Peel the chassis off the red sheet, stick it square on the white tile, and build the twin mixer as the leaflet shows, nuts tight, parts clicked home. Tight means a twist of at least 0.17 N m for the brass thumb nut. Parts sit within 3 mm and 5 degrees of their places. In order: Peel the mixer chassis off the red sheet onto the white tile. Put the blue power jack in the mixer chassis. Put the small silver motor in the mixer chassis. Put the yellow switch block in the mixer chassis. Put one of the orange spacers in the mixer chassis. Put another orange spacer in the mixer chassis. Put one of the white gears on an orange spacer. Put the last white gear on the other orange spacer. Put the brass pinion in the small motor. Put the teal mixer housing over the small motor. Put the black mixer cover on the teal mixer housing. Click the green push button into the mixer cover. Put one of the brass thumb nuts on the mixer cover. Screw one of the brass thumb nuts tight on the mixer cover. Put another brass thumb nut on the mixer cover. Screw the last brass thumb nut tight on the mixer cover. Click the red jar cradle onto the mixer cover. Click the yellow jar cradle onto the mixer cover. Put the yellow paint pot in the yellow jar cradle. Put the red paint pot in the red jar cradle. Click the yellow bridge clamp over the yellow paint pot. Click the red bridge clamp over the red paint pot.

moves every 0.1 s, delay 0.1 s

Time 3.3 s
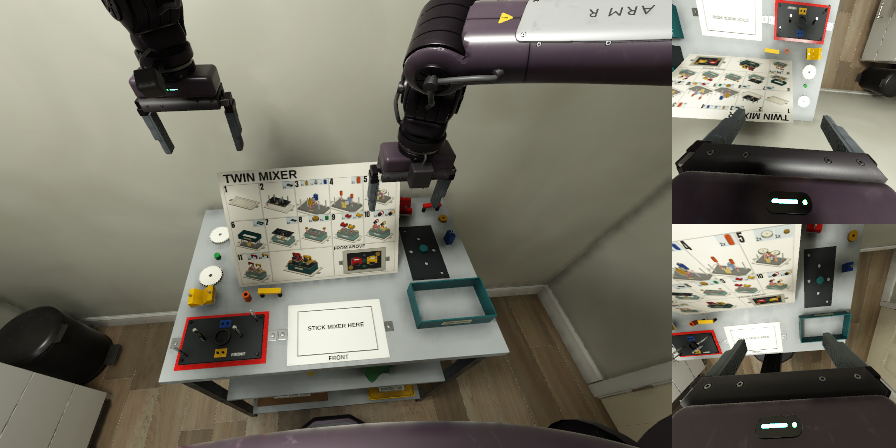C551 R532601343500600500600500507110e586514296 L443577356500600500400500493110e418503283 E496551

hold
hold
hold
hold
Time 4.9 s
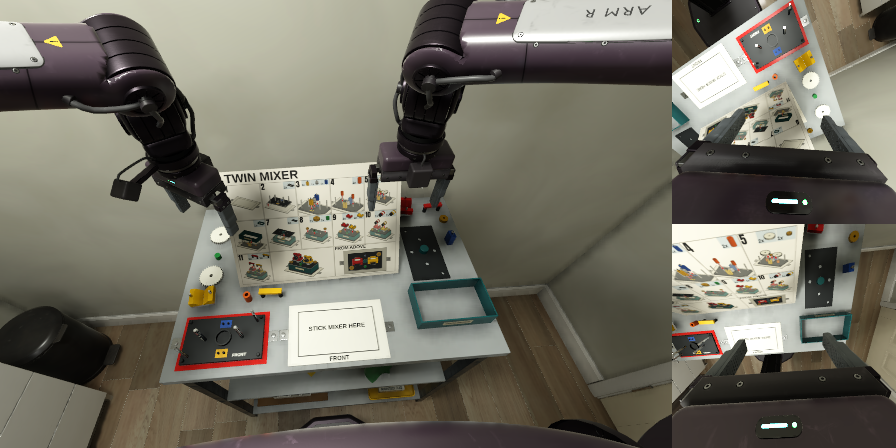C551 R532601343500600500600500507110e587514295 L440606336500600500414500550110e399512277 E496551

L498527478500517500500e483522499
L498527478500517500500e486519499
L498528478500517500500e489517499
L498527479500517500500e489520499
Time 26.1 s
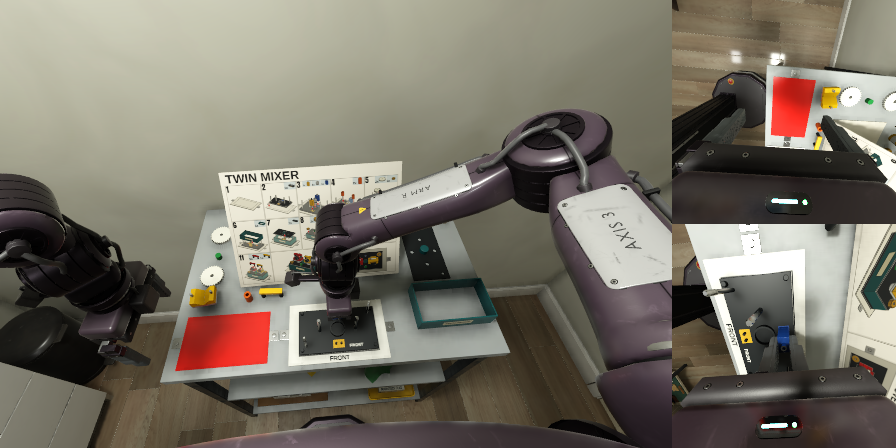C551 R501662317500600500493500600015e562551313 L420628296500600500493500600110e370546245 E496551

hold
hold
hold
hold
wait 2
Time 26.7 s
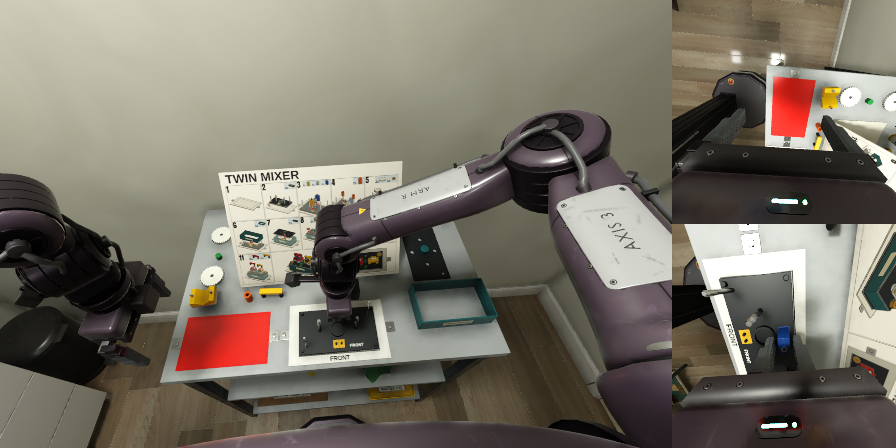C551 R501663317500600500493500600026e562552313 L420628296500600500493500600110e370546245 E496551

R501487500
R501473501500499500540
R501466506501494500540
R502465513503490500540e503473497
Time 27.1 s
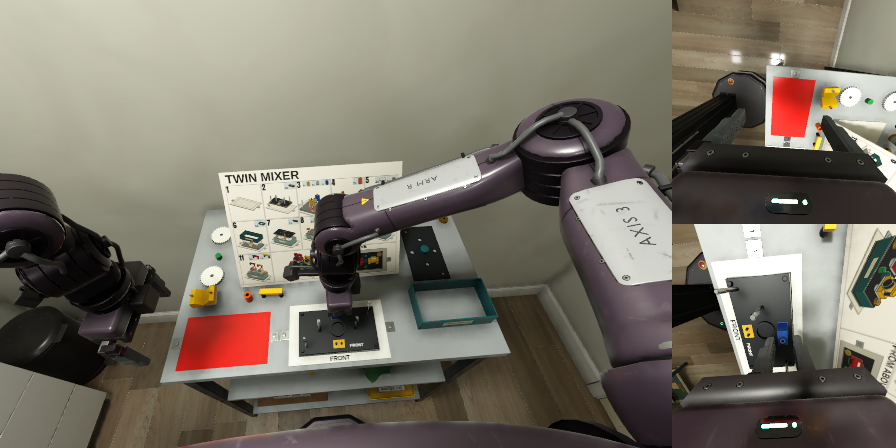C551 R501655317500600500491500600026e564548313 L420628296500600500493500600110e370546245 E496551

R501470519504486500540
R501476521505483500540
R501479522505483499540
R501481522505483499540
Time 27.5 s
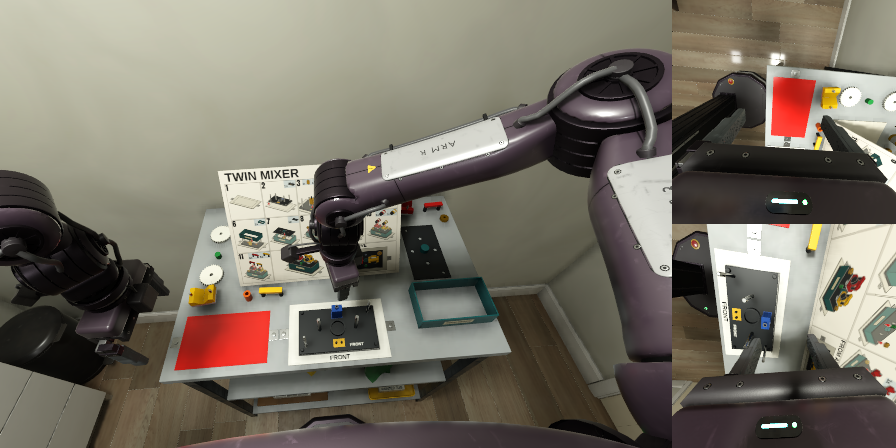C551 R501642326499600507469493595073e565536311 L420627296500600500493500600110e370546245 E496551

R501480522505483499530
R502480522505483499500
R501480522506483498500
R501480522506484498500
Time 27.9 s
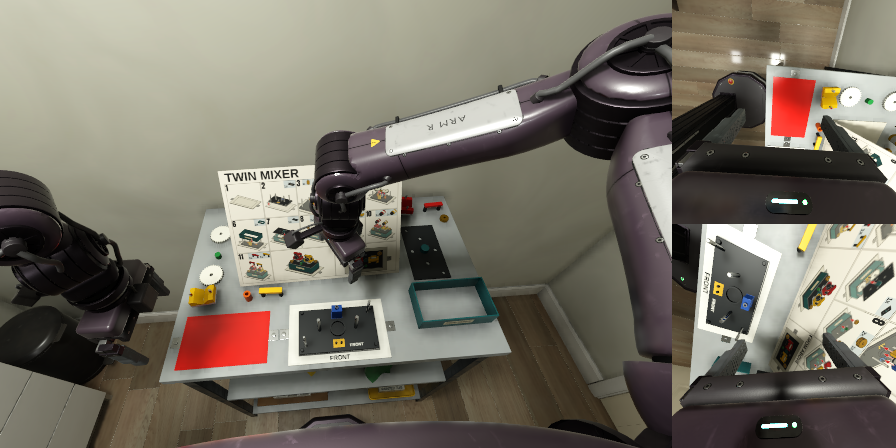C551 R501633336499599514445488583110e565530310 L420627296500600500493500600110e370546245 E496551

R501479522505484498500e495484496
R501479522505483497500
R501480522506483496500
R501480522506484497500
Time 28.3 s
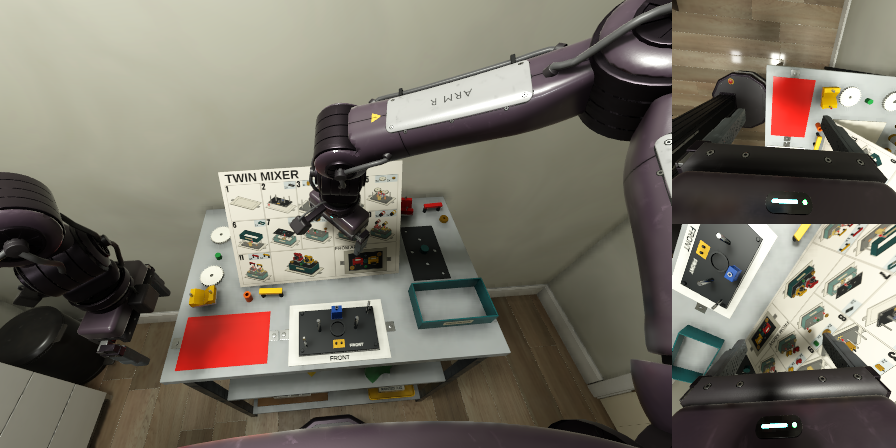C551 R501625347499598522425485564110e564523308 L420628296500600500493500600110e370546245 E496551

R501479522505484497500
R502479522505484496500
R501479521506484495500
R501480522506484495500
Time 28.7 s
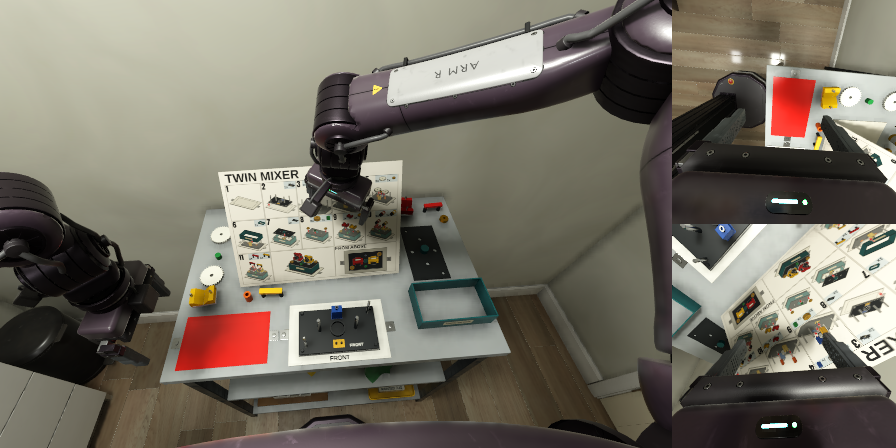C551 R501616357498596529411485542110e563518305 L420627296500600500493500600110e370546245 E496551

R501480522506484495500
R502480522506484495500e492489495
R502481521505484495500e491491495
R501482521505484494500e494498499
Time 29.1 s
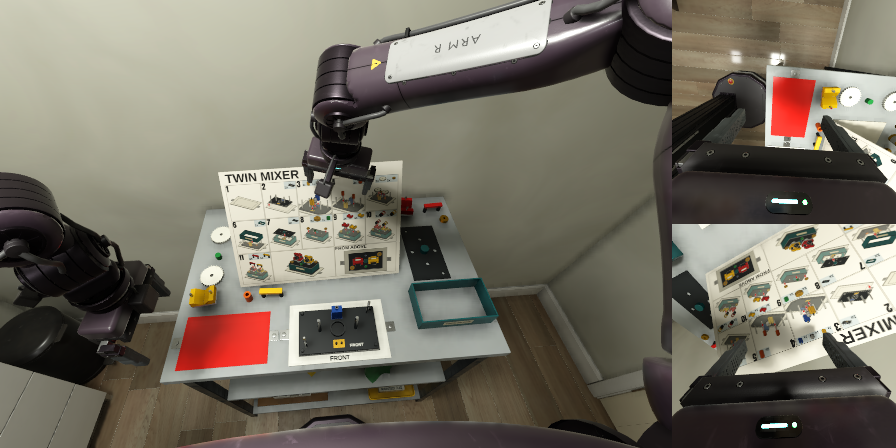C551 R502608367498593537402491518110e561513303 L420628296500600500493500600110e370546245 E496551

R501484520505486494500e497503502
R501486517505488495500e497502501
R502489512504491497500e497502501
R501492507503494498500e498502502
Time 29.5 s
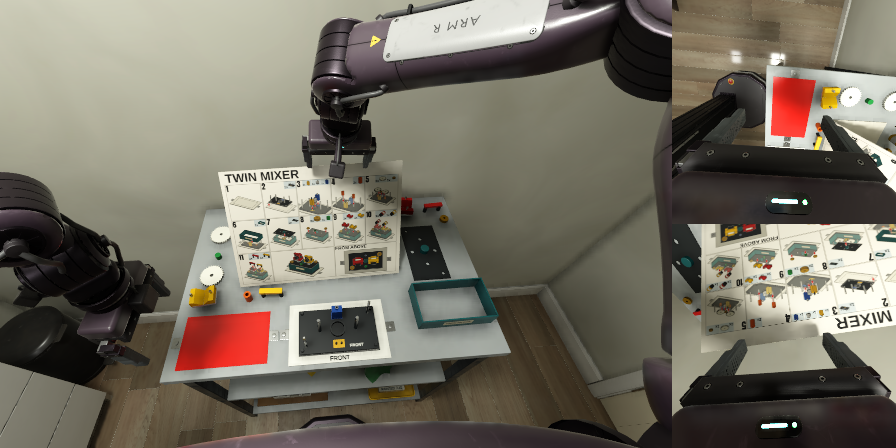C551 R501601376497591542400498497110e559512302 L420627296500600500493500600110e370546244 E496551

R501495503e498503502
hold
R502500499500500500500
hold
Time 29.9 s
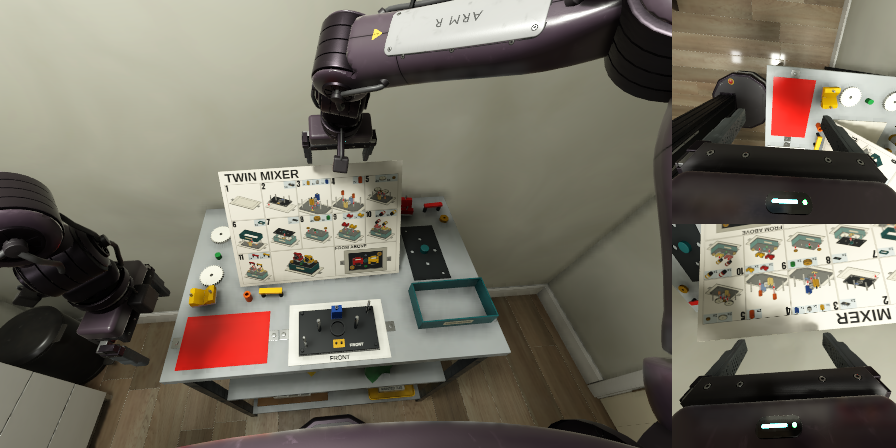C551 R501599377497590544400500493110e560512302 L420627296500600500493500600110e370546245 E496551

hold
B499499505
B498496514
B497493525
B496491534
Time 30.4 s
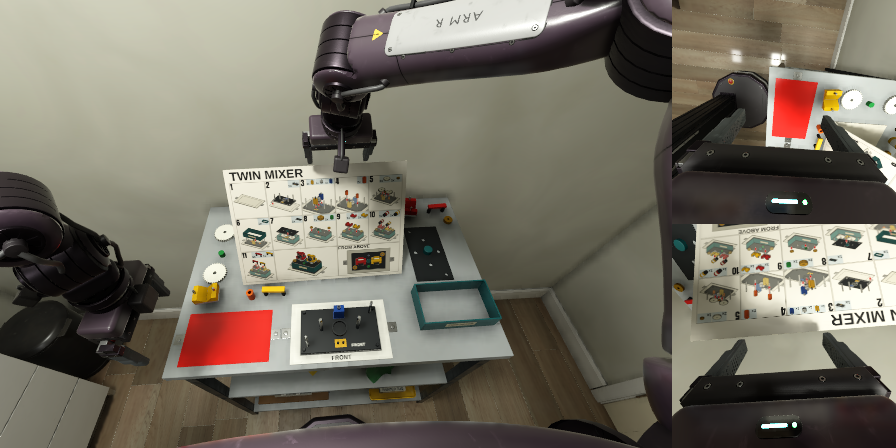C551 R502600377497590544400500493110e560512302 L420627295500600500493500600110e370546246 E496551

B495489542
B493486550
B492484558
B492483565
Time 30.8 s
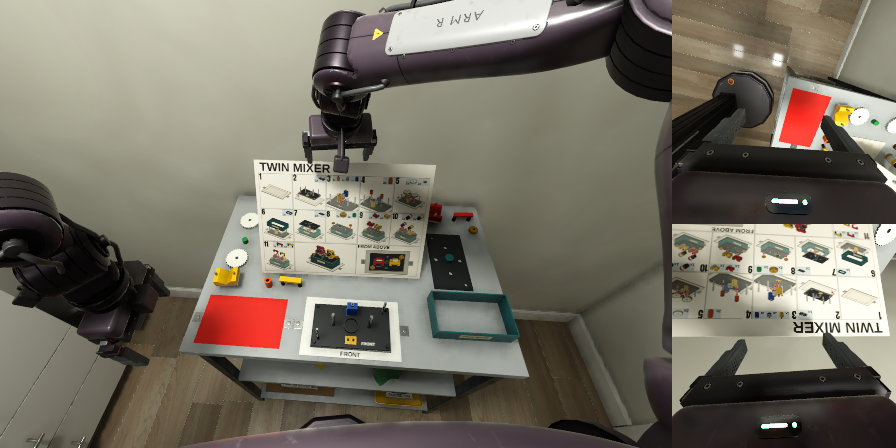C551 R502600377497590544400500493110e561512301 L420627295500600500493500600110e370546248 E496551

B492481570
B491480574
B491479576
B491479578
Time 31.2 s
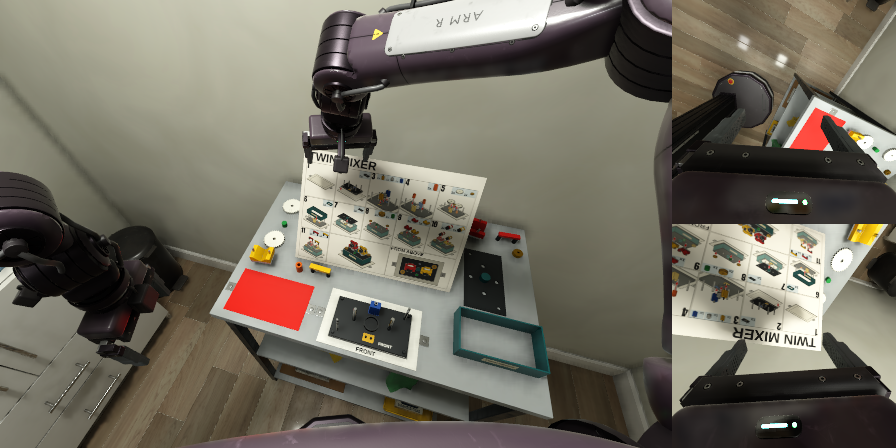C551 R502600377497590544400500493110e561512301 L420627296500600500493500600110e370546249 E496551

B491478579
B491479578
B491480575
B491481571
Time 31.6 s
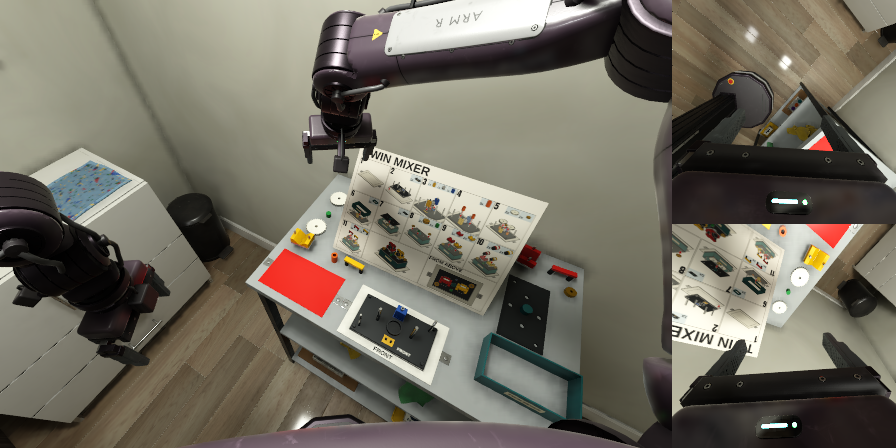C551 R502600377497590544400500493110e561512301 L420627296500600500493500600110e370546249 E496551

B491482567
B492483562
B493485555
B494487547
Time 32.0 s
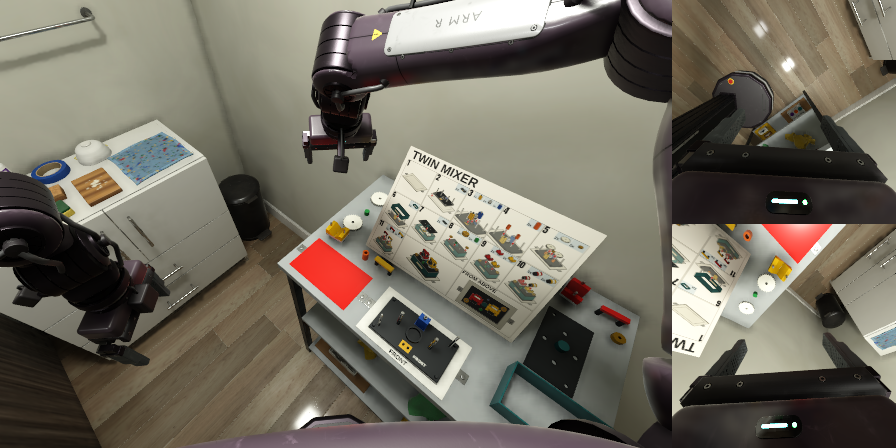C551 R502600378497590544400500493110e561512302 L420627296500600500493500600110e370546248 E496551

B496490538
B497492529
B497495520
B498498510
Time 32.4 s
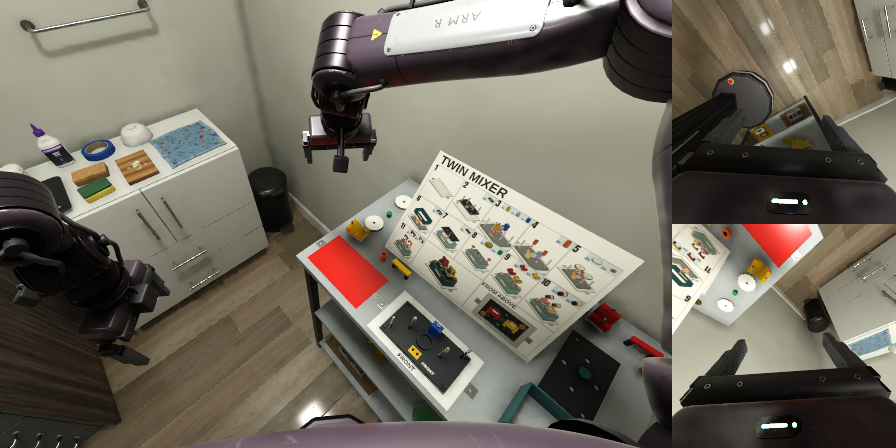C551 R501600378497590544400500493110e560512302 L420627296500600500493500600110e370546246 E496551

hold
hold
hold
hold
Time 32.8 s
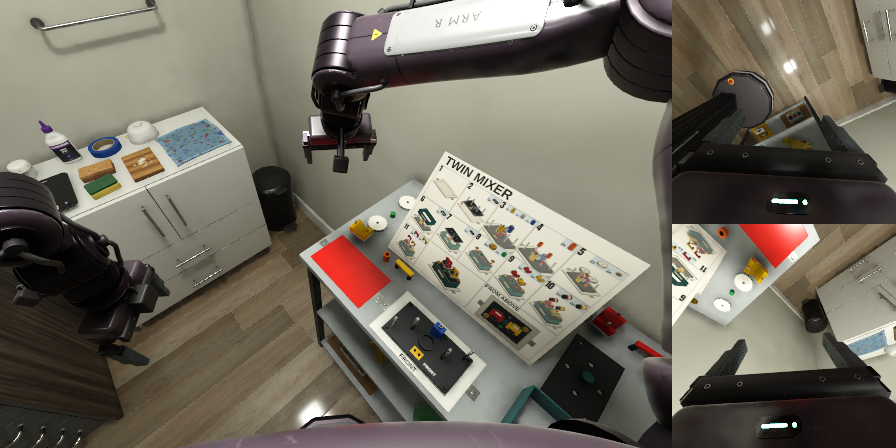C551 R502600377497590544400500493110e560512303 L420627296500600500493500600110e370546245 E496551

hold
hold
E497500
E480502
E450506
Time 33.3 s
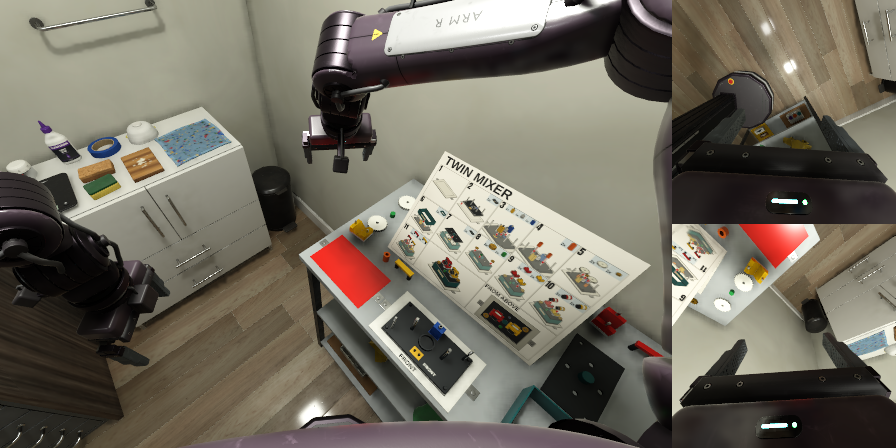C551 R501600377497590544400500493110e559512303 L420627295500600500493500600110e370546244 E495551

E416510
E392513
E382514
E391512
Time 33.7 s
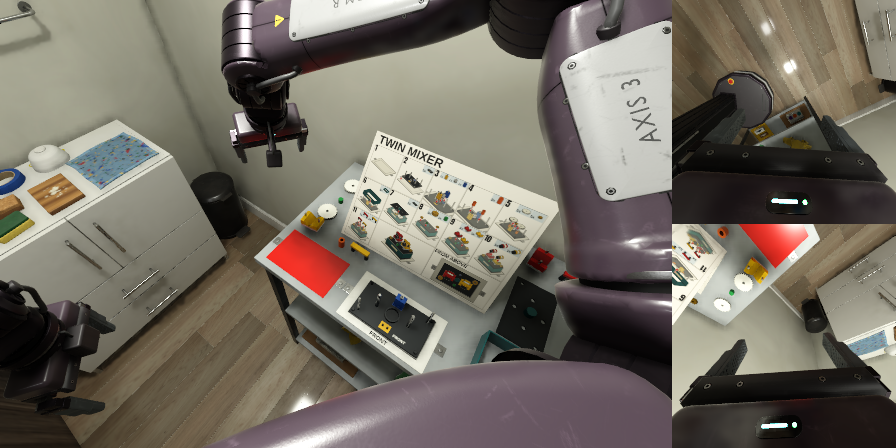C553 R458599372484590541407500463110e536511318 L404627269500600500464500593110e372545206 E478553

E416509
hold
hold
hold
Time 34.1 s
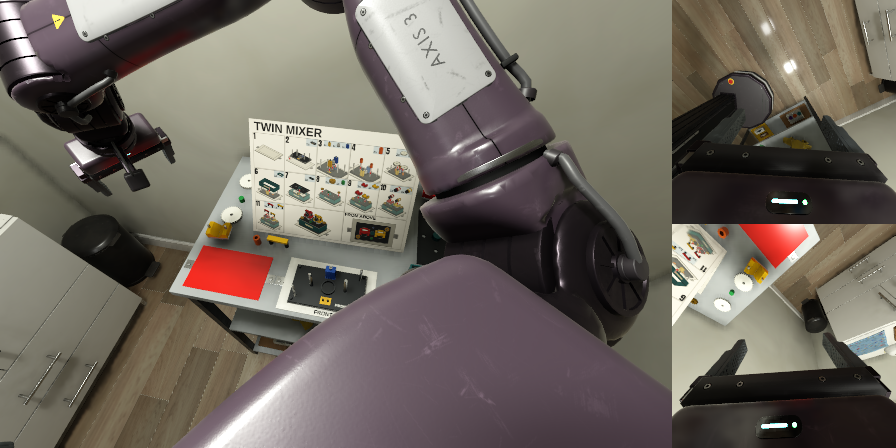C555 R406598345469590531429500430110e499511325 L397626230500600500430500572110e392544159 E455555

hold
hold
hold
hold
R514502501499499501500
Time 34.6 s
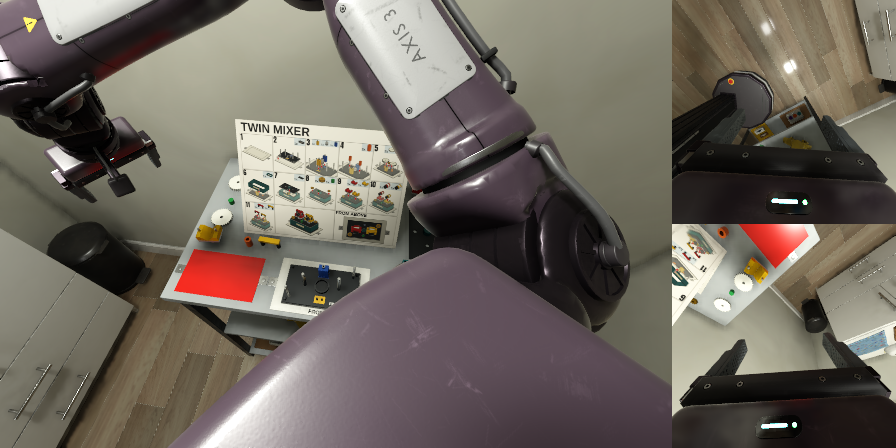C555 R403598343468590531430500428110e496510325 L397626227500600500428500570110e394544156 E454556

R528505503498497503500
R541507506497496504500
R549509507495495505500e552508530
R551510506495495505500e559516530
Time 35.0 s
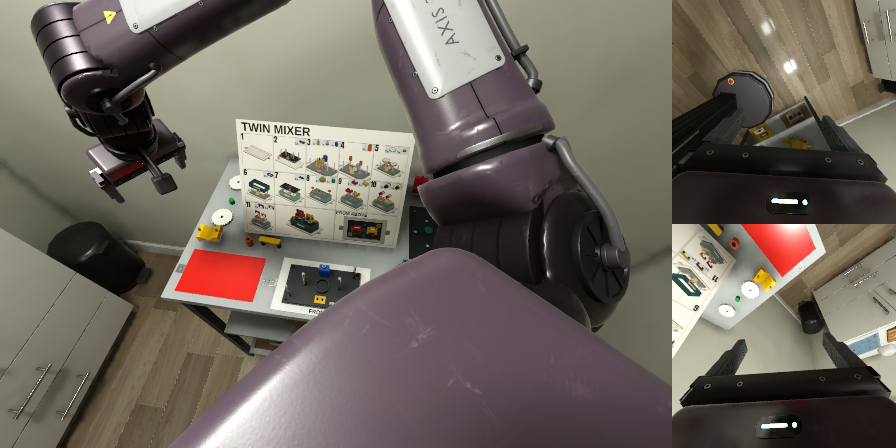C555 R416601344463589526434495425110e508510333 L397626227500600500428500570110e394544156 E454556

R551510506496495505500e562524527
R550510505496495505500e566534523
R550510505496495506500e569540515
R551511506496495506500e570542505
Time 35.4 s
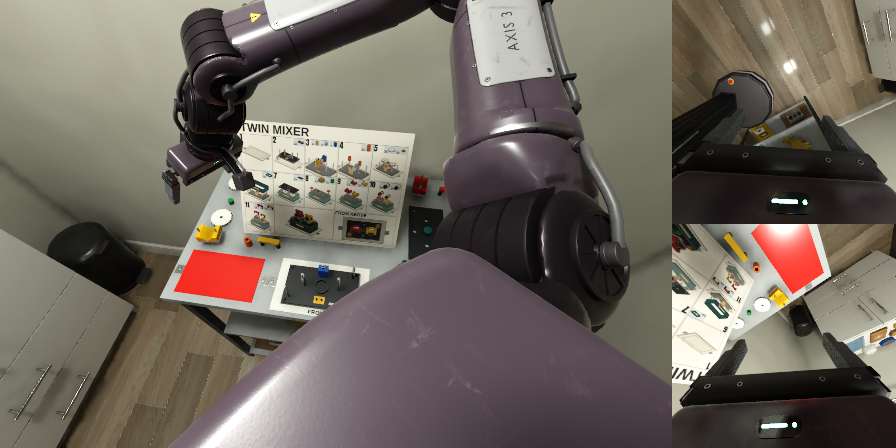C555 R438605346454587517441484421110e537520344 L397626227500600500428500570110e393544156 E454556

R551510506496495505500e569540495
R551510506496495505500
R551510505495495506500
R550509505496495506500
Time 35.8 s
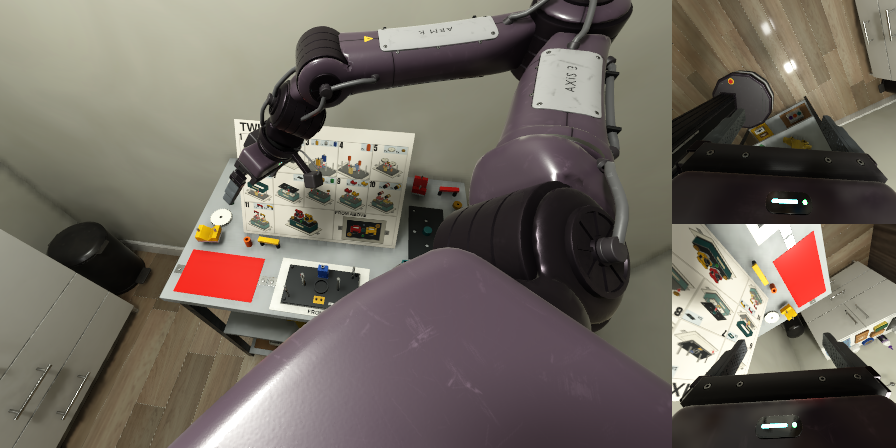C555 R460610349445583508449475418110e568538342 L396625227500600500428500570110e393544156 E454556

R550509505496496506500
R550510505496496506500
R551510505497495506500
R551510505497495506500
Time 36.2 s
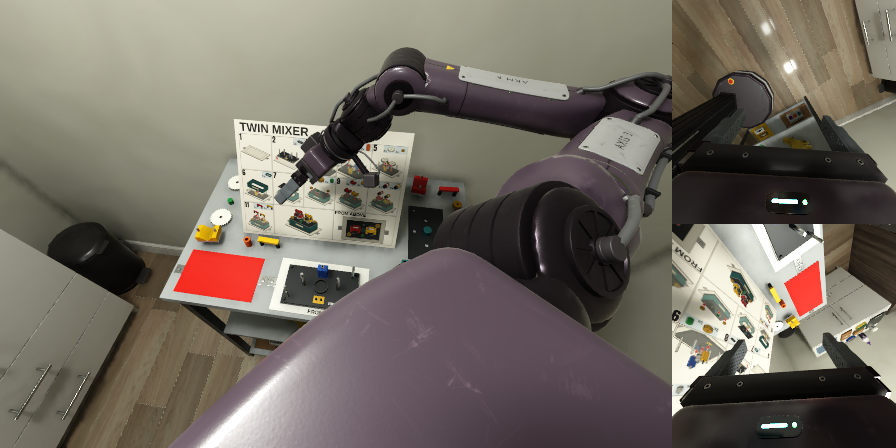C555 R482614351437578499458465416110e592555324 L396625227500600500428500570110e393544156 E454556

R550510505497496506500
R550509505497496506500
R550509504497495506500
R550510504497495506500
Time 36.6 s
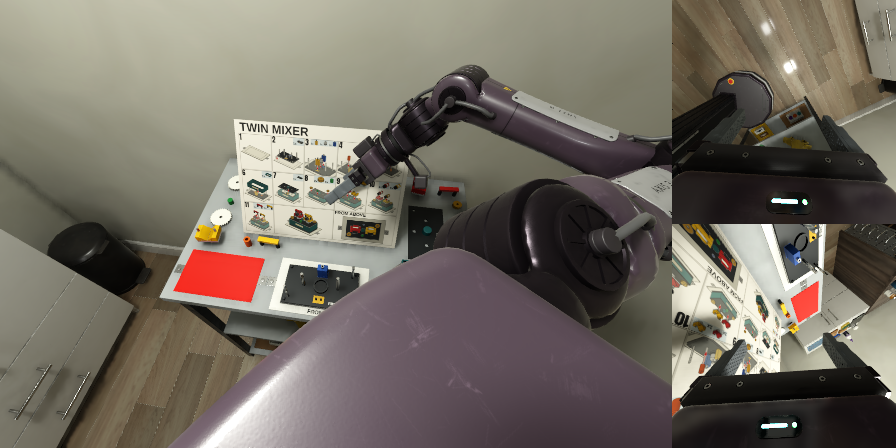C555 R504619354430571491468458415110e602563306 L396625228500600500428500570110e392544156 E454556

R550510505497496506500
R550509505497496507500e504494493
R549509504498496507500e502494498
R545509505499497506500e500492503
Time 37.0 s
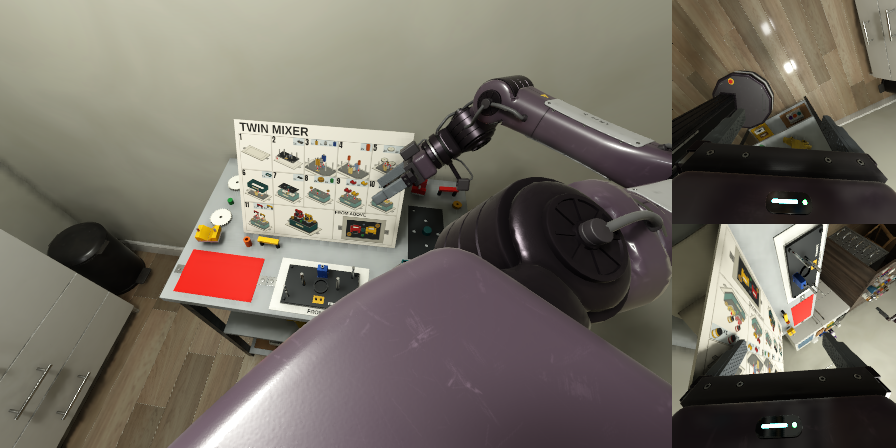C555 R526623356424562483478451416110e606562299 L396626228500600500428500570110e392544156 E454556

R540509506499498505460
R532509507500498504460
R525510510501498502460e494484517
R518511513501499502500e493486521
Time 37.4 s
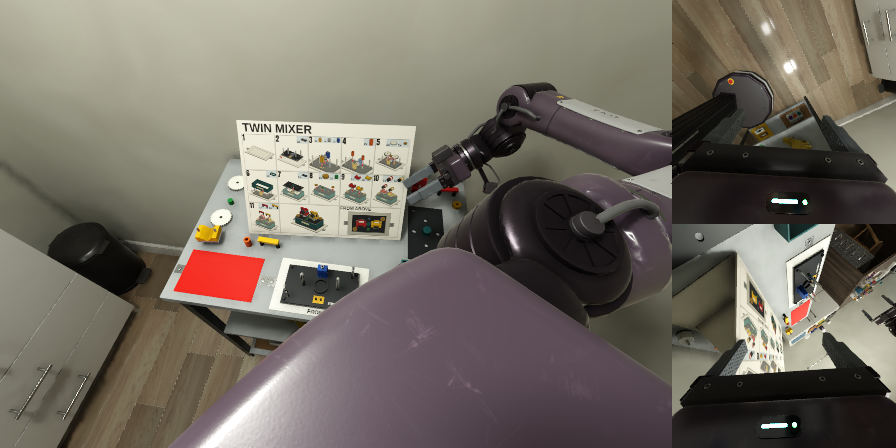C555 R542627359419556480486450415109e605557302 L396626228500600500428500570110e392544157 E454556

R516515515500500501500e491493523
R511513516500500501460e490498522
R508512514500500500460
R504508508500500499470
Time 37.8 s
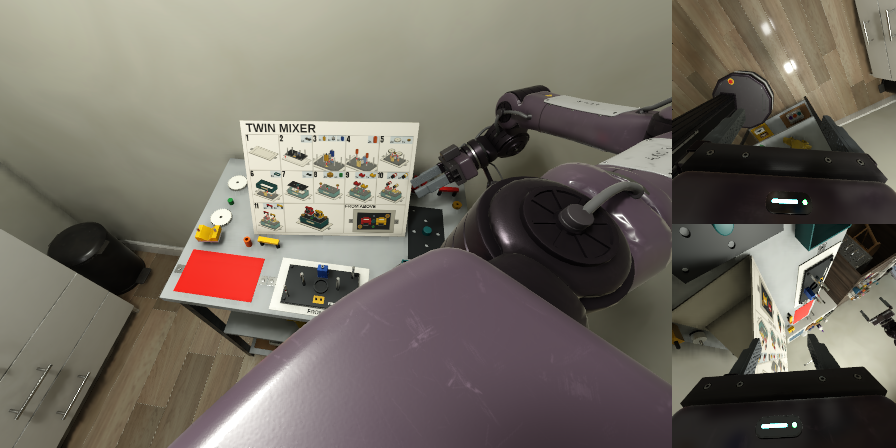C555 R548631366417552480489450414059e601553311 L396626228500600500428500570110e392544156 E454556

R501503502
hold
hold
hold
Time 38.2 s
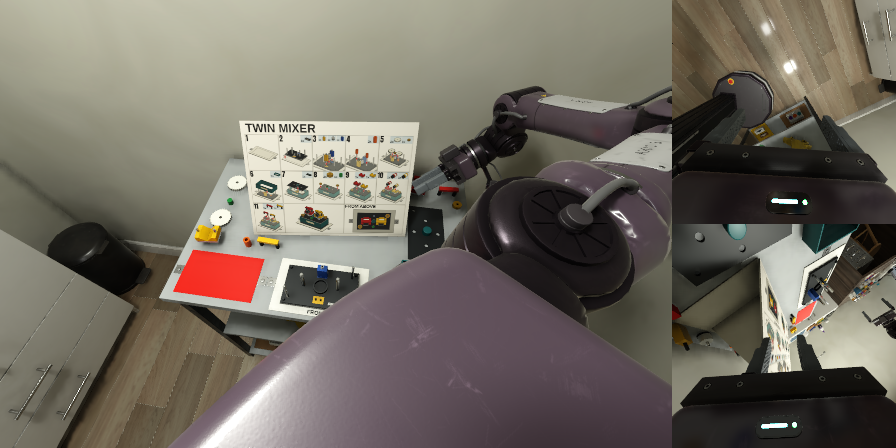C555 R549633367418553480489450414036e600553314 L396625227500600500428500570110e392544156 E454556

hold
R499499499
R498499498
hold
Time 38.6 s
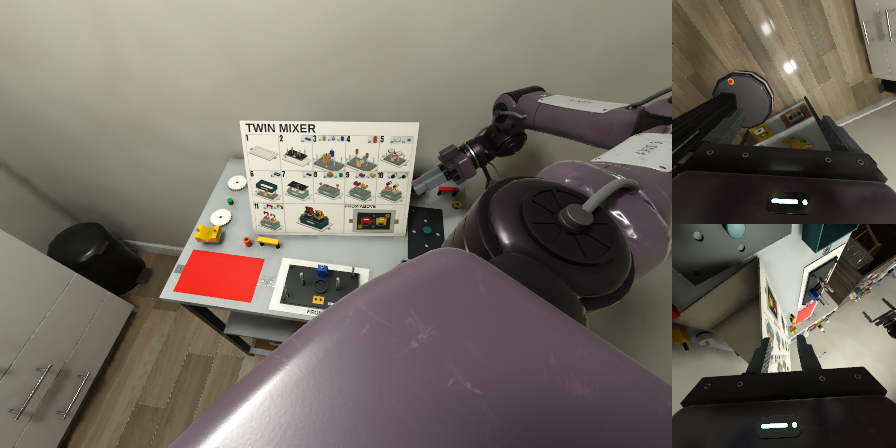C555 R548633367418553480489450414036e600553313 L396626227500600500428500570110e392544156 E454556

R500499498
hold
hold
R496505503500498500500
R492511508500495500500
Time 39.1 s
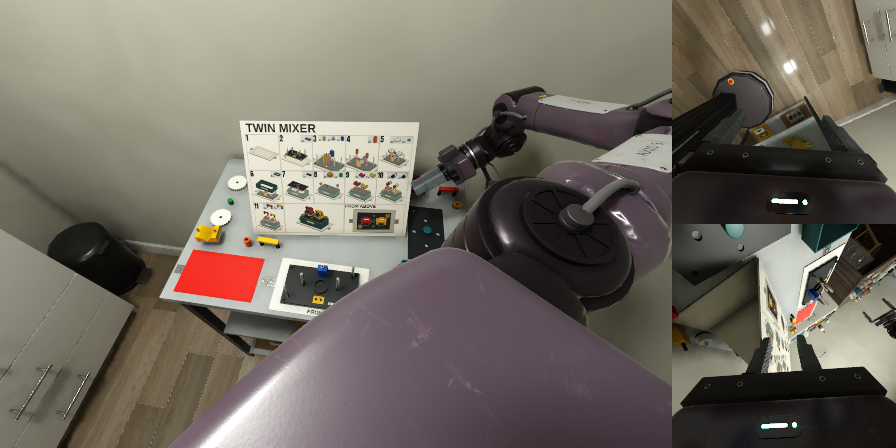C555 R548633367418553480489450414036e600553313 L396626227500600500428500570110e392544156 E454556

R491512511500494500500
R491514510500495499500
R494513508500496499500
R496511506500497499497
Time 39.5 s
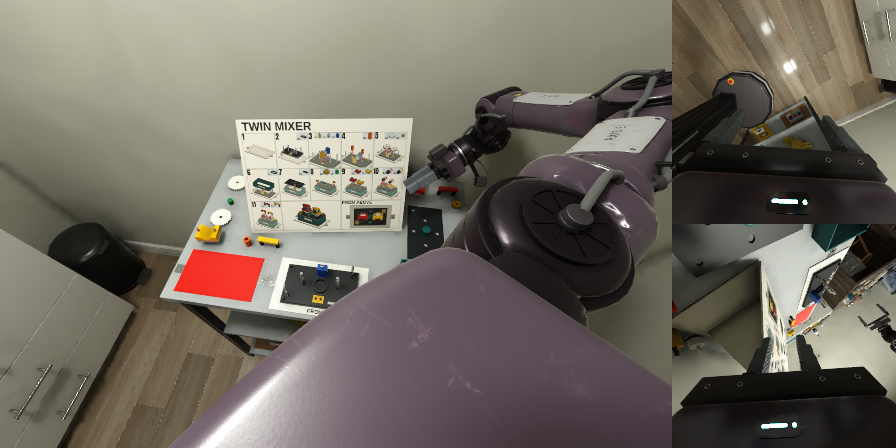C555 R545637372419553474496451413035e593553324 L396626228500600500428500570110e392544157 E454556

R498504503
hold
hold
R500500499500500500497
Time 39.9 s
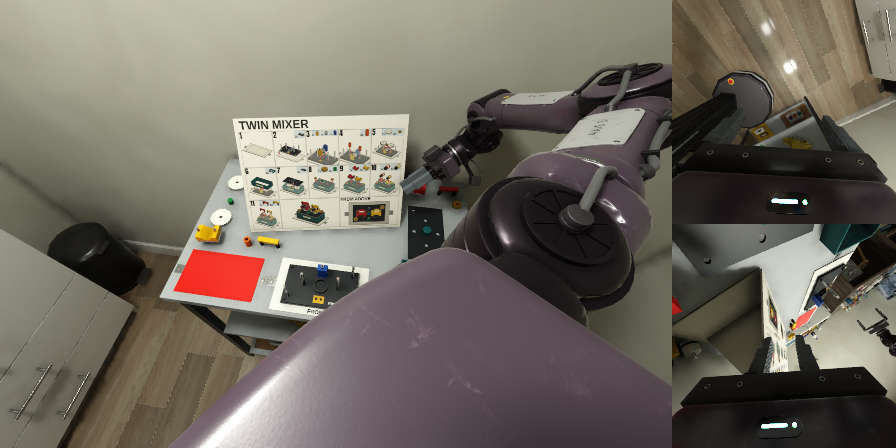C555 R543640373420553471498450413032e590553326 L396626228500600500428500570110e392544157 E454556

R500500499
R500499499500500500497
hold
R500498498500501499497
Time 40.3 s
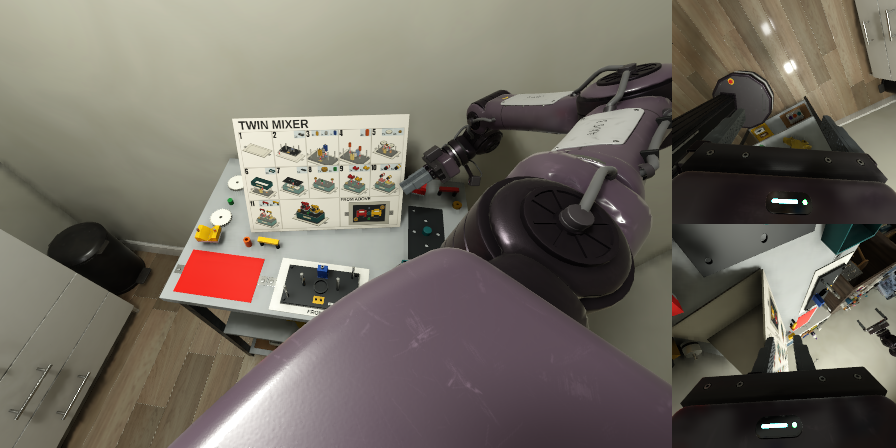C555 R543640373420553471498450413026e590553326 L396625227500600499428500570110e392544156 E454556

hold
R500499498500500500497
hold
R500499499500500500497
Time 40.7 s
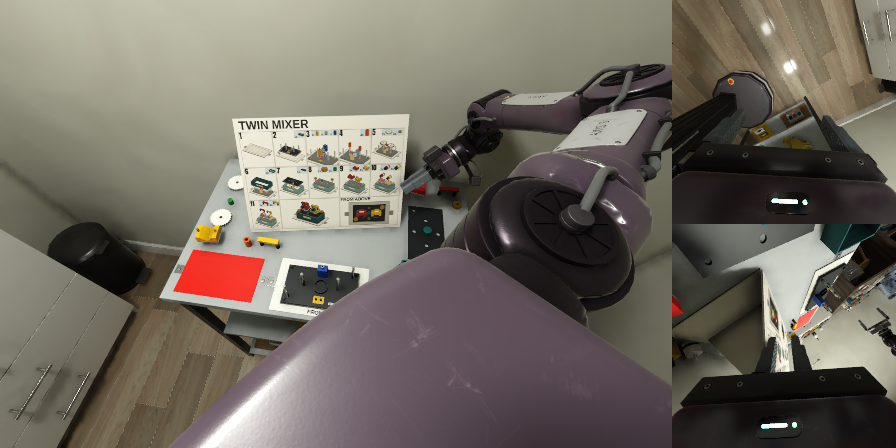C555 R543640373420554472497450413020e590553326 L396625227500600500428500570110e392544156 E454556

hold
R501498498500500500497
hold
R500499498500500500497
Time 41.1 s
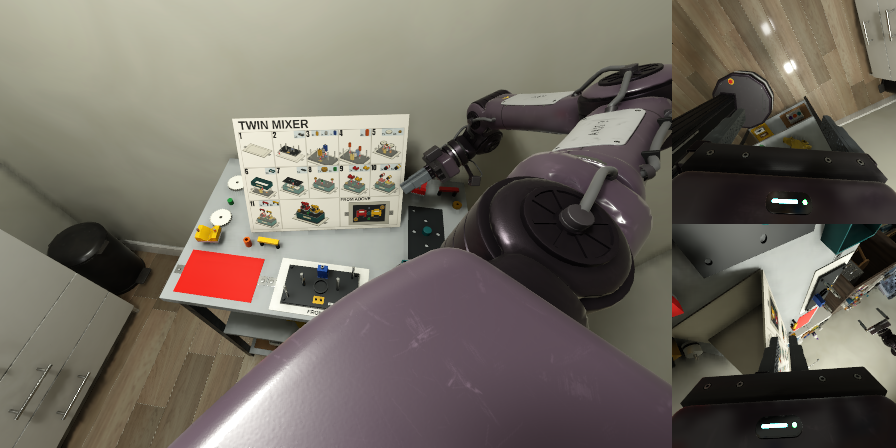C555 R544640373420553472497450413014e590553326 L396626227500600500428500570110e392544156 E454556

hold
R500499499500500500497
hold
R500499498500500500497
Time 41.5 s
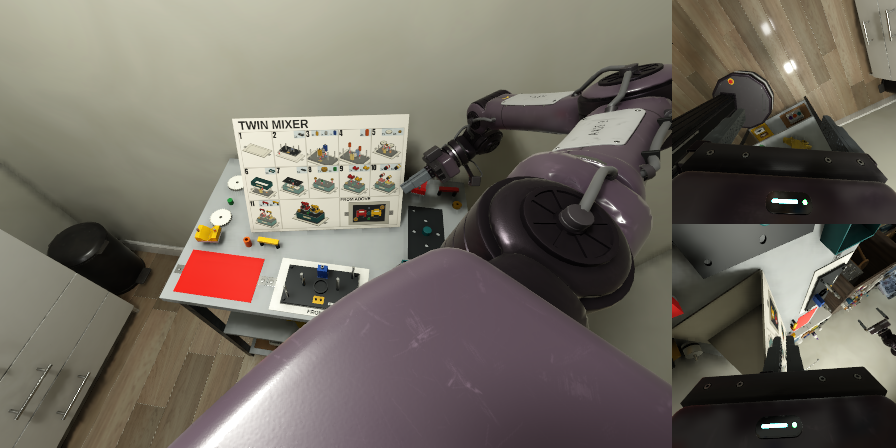C555 R543640373420553471497450413006e590553326 L396626227500600500428500570110e392544156 E454556

hold
hold
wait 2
R500499497
R499499494500501500500e505495494
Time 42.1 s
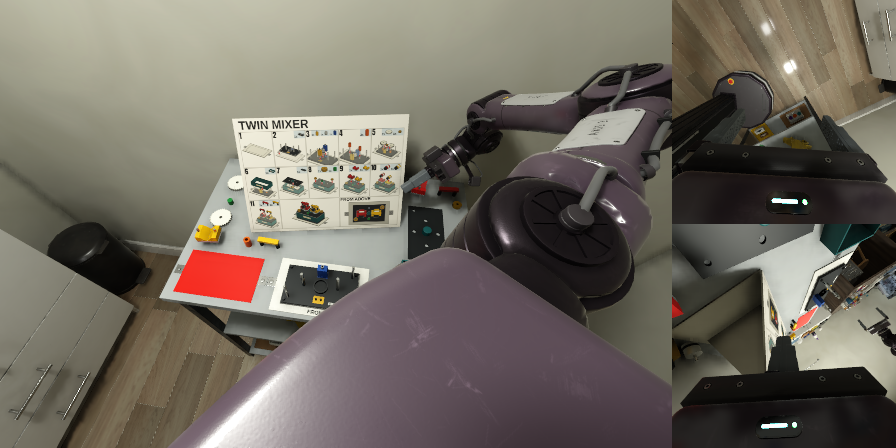C555 R543640373420553471497450414000e590553326 L396626227500600500428500570110e392544156 E454556

R499499491500502500500e509495490
R501499488501503500500
R500498488501503501500
R499498487500503500500
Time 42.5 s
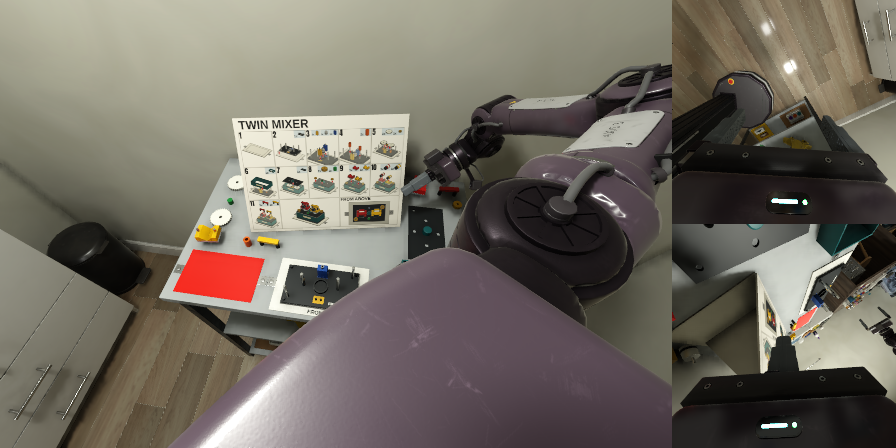C555 R543640369420553474495450414000e594551321 L396625227500600499428500570110e392544156 E454556

R498499487500503500500
R498499487500503500500
R499499488500502500500
R499499489500502500500
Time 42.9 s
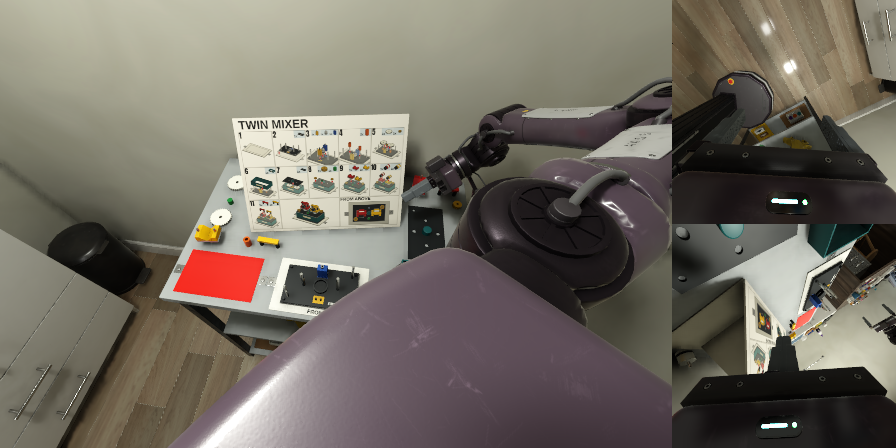C555 R543640364418553478491450414000e599551315 L396625227500600500428500570110e392544156 E454556

R499499491500502500500
R500499494
R500499496
hold
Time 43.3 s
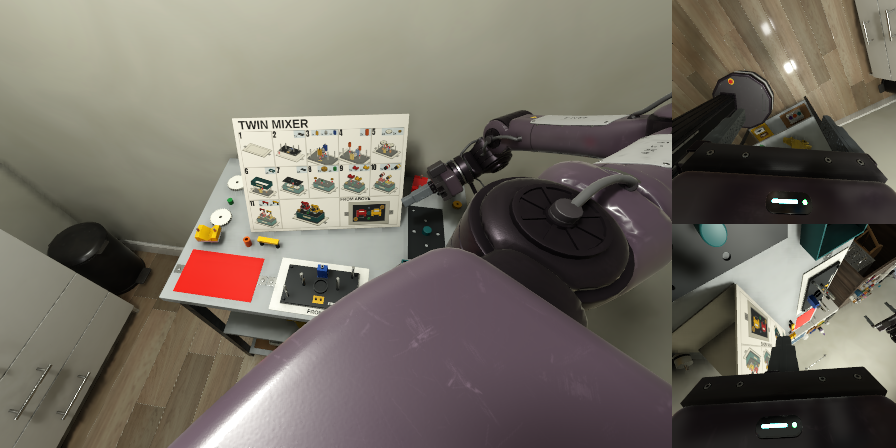C555 R542640361418553480489450414000e601551311 L396625228500600500428500570110e392544156 E454556

hold
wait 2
R501499498
hold
R501499499
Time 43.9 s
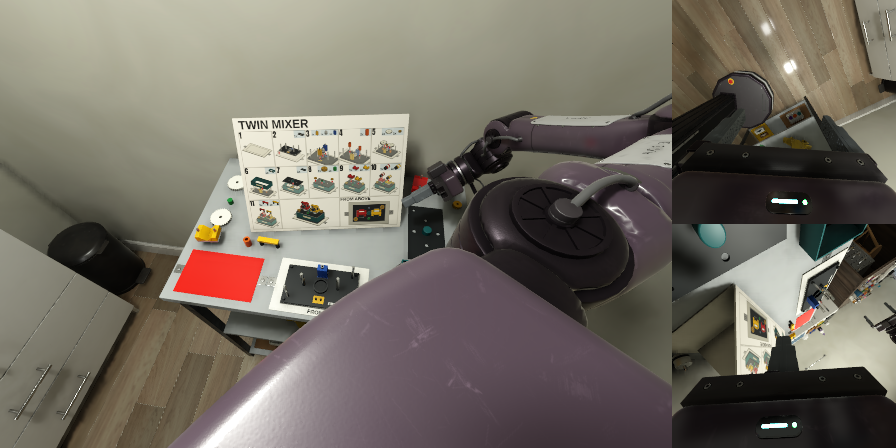C555 R542640361418553479489450414000e601551311 L396625227500600500428500570110e392544156 E454556

hold
hold
R500499498500501500530
hold
hold
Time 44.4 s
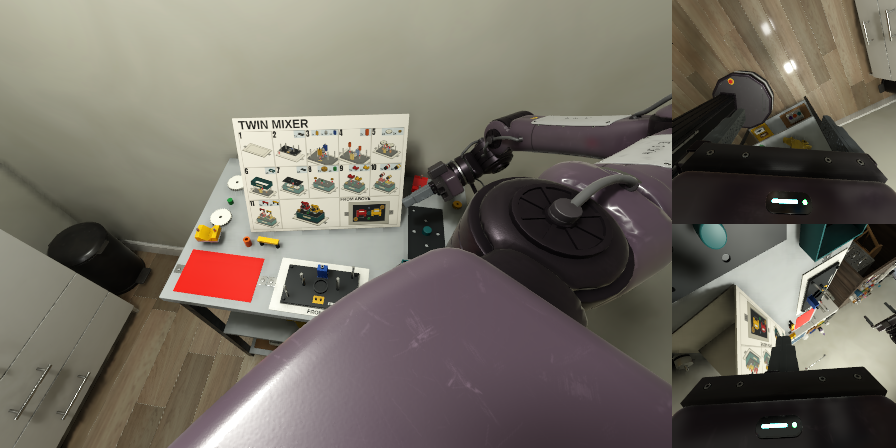C555 R543640361418553480488450414000e602551310 L396625227500600500428500570110e392544156 E454556

R500499499
hold
hold
R501498499
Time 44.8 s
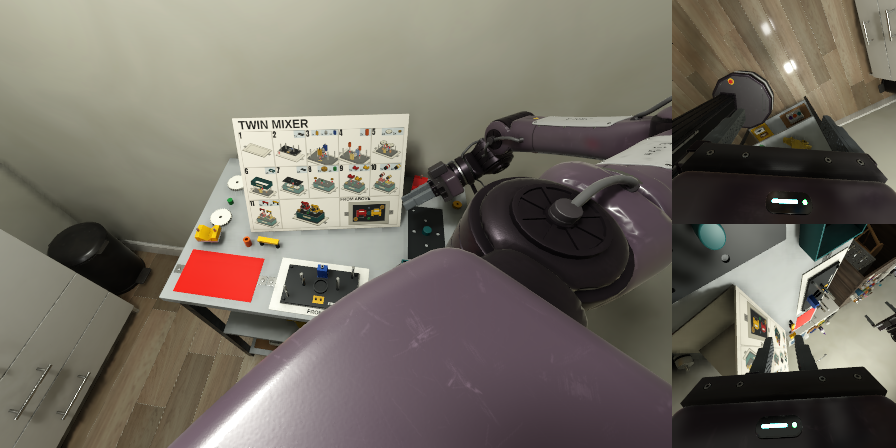C555 R542640361418553480488450414030e602551310 L396625227500600500428500570110e392544156 E454556

R508493501
R516488502
R523485504
R526483505
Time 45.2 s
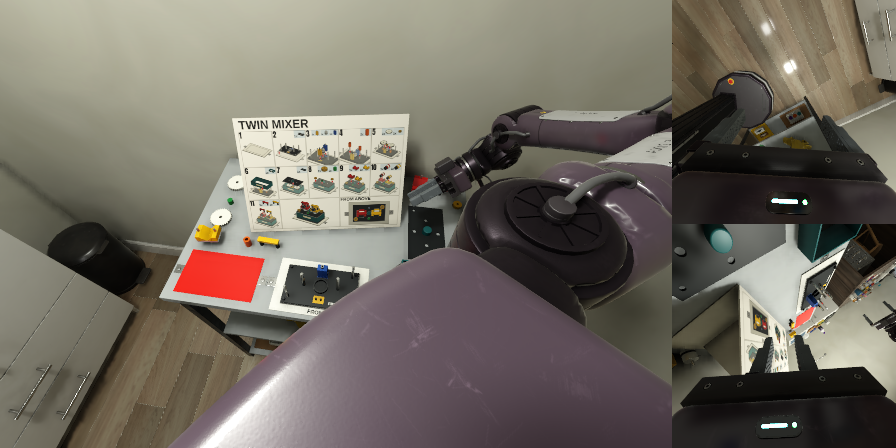C555 R547637362418553480488450414030e602550310 L396625227500600500428500570110e392544156 E454556

R522485505
R515489503
R507494501
R502497499
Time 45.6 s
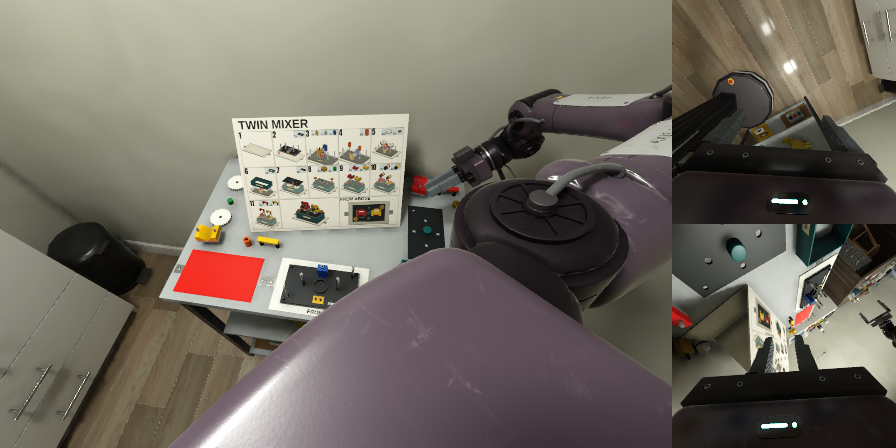C555 R556631364418553480488450414030e601545311 L396625227500600500428500570110e392544156 E454556

hold
hold
R499504507500503500516
R498508515500507500500
R498510520501510500500
